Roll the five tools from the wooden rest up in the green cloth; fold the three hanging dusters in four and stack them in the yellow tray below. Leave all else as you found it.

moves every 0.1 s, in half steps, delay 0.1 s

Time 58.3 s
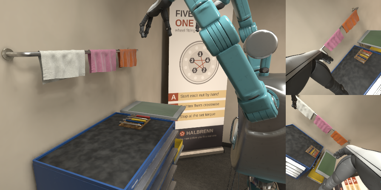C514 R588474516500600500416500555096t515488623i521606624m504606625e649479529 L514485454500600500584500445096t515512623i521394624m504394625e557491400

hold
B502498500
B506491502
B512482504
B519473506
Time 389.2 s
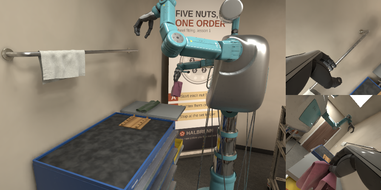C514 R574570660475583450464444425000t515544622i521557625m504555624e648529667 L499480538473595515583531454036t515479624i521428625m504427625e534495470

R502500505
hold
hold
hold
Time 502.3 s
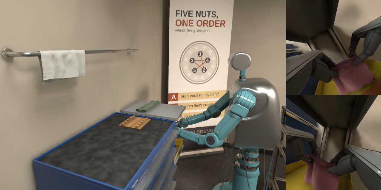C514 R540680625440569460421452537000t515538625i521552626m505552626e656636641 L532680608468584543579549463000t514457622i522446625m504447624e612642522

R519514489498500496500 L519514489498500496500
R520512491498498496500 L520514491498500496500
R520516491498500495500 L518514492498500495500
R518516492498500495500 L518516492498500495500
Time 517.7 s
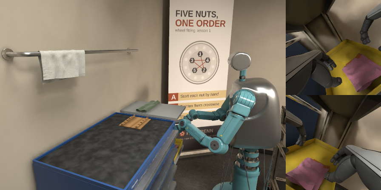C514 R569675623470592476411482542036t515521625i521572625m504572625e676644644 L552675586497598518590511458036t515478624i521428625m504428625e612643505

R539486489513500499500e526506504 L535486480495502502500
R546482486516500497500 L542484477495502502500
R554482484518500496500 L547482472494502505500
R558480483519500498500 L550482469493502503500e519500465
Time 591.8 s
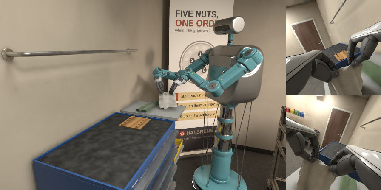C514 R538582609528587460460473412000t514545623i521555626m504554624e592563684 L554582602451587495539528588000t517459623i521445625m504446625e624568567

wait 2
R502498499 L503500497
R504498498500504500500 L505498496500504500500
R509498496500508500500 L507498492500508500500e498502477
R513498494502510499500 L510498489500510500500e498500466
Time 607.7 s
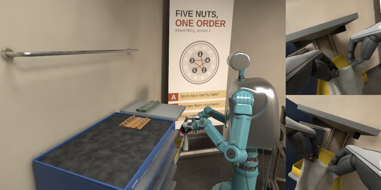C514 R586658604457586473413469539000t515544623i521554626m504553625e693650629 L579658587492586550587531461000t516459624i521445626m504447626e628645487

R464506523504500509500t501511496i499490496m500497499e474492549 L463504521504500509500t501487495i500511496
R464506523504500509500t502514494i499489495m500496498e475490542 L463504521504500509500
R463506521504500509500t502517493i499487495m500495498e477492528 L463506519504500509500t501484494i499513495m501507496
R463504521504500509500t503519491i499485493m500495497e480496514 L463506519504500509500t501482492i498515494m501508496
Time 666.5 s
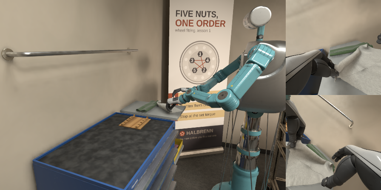C514 R571600613440578516426438525070t515504625i521589625m504589625e667562652 L549609580486587548597521490000t516456625i522449626m503457624e609566487

R522532453510518513500
R519534454508518514500
R517534455508518514500
R515534456508518512500
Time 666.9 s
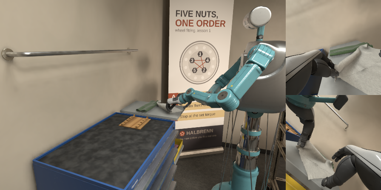C514 R575607604435570529436429530070t515504625i521589625m504589625e667570637 L549608580486587548597521490000t516456625i522449626m503457624e609566487

R510532460507514510500
R505532467506510508500
R500534476505508506500
R494534483503506503500
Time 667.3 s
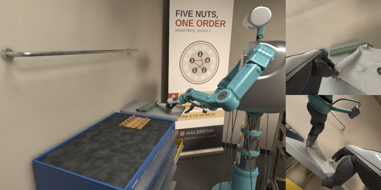C514 R576613597434564538444424532070t515504625i521589625m504589625e666573622 L549608580486587548597521490000t516456625i522449626m503457624e609566487

R491532489
R489528494
R488526499
R491522500
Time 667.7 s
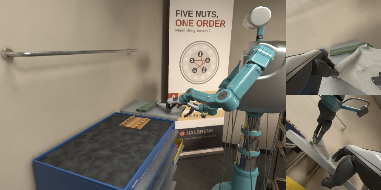C514 R574619595434564539445423532070t515504625i521589625m504589625e665573614 L549609580486587548597521490000t516456625i522449626m503457624e609566487

R496516500
R497512499
R498508501e492492493
R498504501e489492496
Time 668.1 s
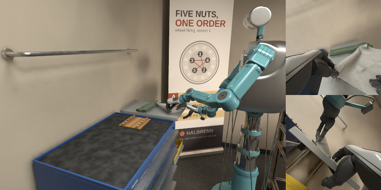C514 R573622595434564539444423532070t515504625i521589625m504589625e664572611 L549608580486587548597521490000t516456625i522449626m503457624e609566487

Re493496499
hold
hold
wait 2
Re492496501
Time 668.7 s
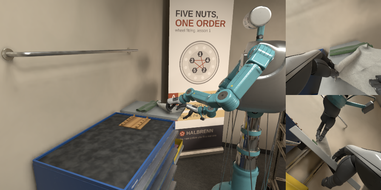C514 R573622595434564539444423532070t515504625i521589625m504589625e663572611 L549609580486587548597521490000t516456625i522449626m503457624e609566487

hold
Re487492501
R500502500
hold
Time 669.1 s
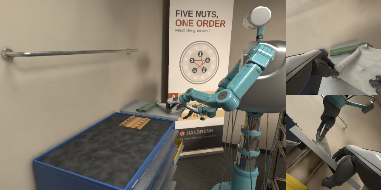C514 R573622595434564539444423532070t515504625i521589625m504589625e661570612 L549608580486587548597521490000t516456625i522449626m503457624e609566487

R500504500
R500504500
hold
R500502500
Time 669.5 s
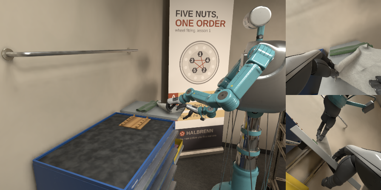C514 R573623595434564539444423532070t515504625i521589625m504589625e661570611 L549609580486587548597521490000t516456625i522449626m503457624e609566487

hold
hold
hold
hold
R500500500
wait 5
R500498500
R502500499
R504500498
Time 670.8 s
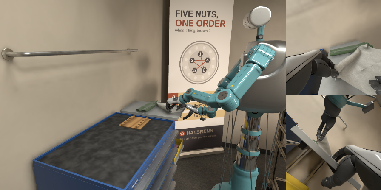C514 R573623595434564539444423532070t515504625i521589625m504590625e661570611 L549609580486586548597521490000t516456625i522449626m503457624e609566487

R505500498
R507500497
R509500496
R511502495
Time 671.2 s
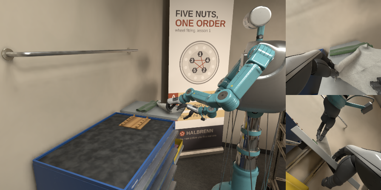C514 R574623595434564539444423532070t515504625i521589625m504589625e662571612 L549609580486586548597521490000t516456625i522449626m503457624e609566487

R511502495
R511500495
R511500495
R511500495
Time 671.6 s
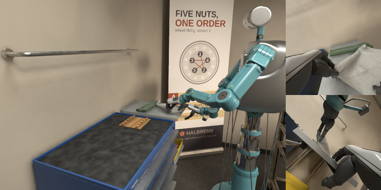C514 R577623594434564539444423532070t515504625i521589625m504590625e663571613 L549609580486586548597521490000t516456625i522449626m503457624e609566487

R511500495
R511502495
R509502496
R509500496
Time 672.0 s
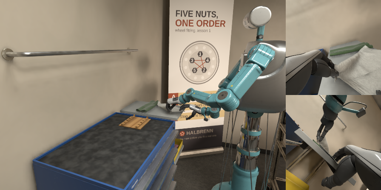C514 R579623593434564539444423532071t515504625i521590625m504590625e664572613 L549609580486586548597521490000t516456625i522449626m503457624e609566487

R507500497
hold
R502502499
hold
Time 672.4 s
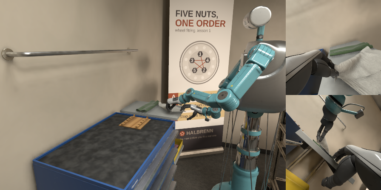C514 R580623592434564539444423532071t515504625i521590625m504590625e665573614 L549609580486586548597521490000t516456625i522449626m503457624e609566487

hold
R500500500
Rm500498500
hold
R498496501m501498499
R498494501m500499500e506504504
R498494501t500505500i500496500m500498500e508506503
R500496500t500503500m500496500e508506503
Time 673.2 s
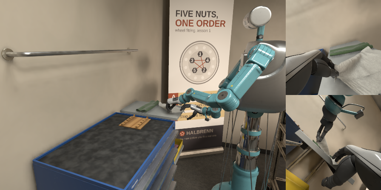C514 R580622592434564539444423532070t515504625i521589625m504589625e665573614 L549609580486587548597521490000t516456625i522449626m503457624e609566487

R499494503t500504500i500496500e507504501
R499496503t500505500i500496500e507504501
R498496501t500499500i500499500e507504501
R498496501t500503500i500495500m500495500e505504502
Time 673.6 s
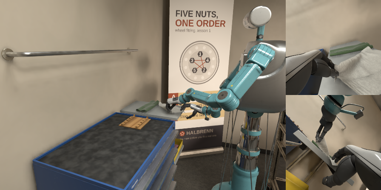C514 R580622592434564539444423532060t515510625i521584625m504585625e667574614 L549608580486586548597521490000t516456625i522449626m503457624e609566487

R498494501t500503500
Ri500495500m500495500
R498496501t500504500i500496500m500496500
R498494501t500504500i500495500m500495500
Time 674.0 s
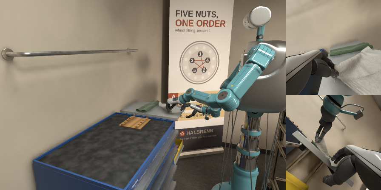C514 R580621593434564539444423532053t515512625i521580625m504580625e667574615 L549609580486586548597521490000t516456625i522449626m503457624e609566487

Rt500504500
R498496501t500504500i500495500m500495500
R499496503t500504500
R499496503t500505500i500495500m500496500
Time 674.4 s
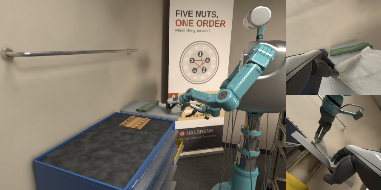C514 R579620593434564539444423532043t515517625i521574625m504574625e667574616 L549609580486587548597521490000t516456625i522449626m503457624e609566487

R498496501t500505500m500496500
R498496501t500505500i500495500m500496500
Rt500505500m500496500
R499498503t500505500i500495500m500496500
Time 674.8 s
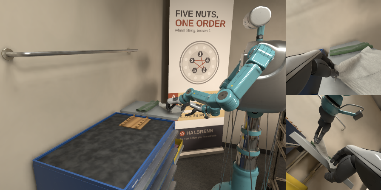C514 R579619593434564539444423532033t515522625i521569625m504570625e667574616 L549609580486587548597521490000t516456625i522449626m503457624e609566487

R498496501t500505500m500496500
R498496501t500506500i500495500m500496500
R500496500t500506500m500496500
Rt500508498i500495499m500498500
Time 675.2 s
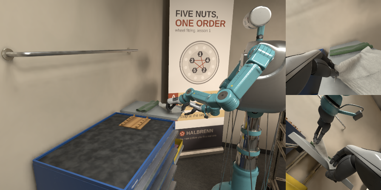C514 R579618593434564539444423532021t515528625i521564626m505565625e667574617 L549609580486586548597521490000t516456625i522449626m503457624e609566487

R498498501t500502500i500498500
R496496502t500505500i500495500m500496500
Rt500502500
R499498503t500504500i500495500m500496500
